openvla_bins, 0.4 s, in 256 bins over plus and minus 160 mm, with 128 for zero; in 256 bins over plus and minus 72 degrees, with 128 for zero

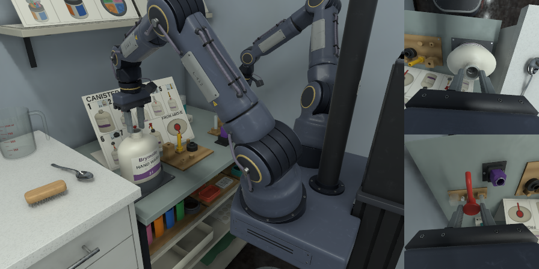R 145 -148 1309, -23 76 60, -65 34 -68, 36. L -213 -25 933, 2 90 43, -63 34 -69, 34. Base. Camera 599, -2 -90 -43

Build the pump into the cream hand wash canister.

128 128 128 128 128 128 1 132 114 131 128 128 128 79 128 128 128
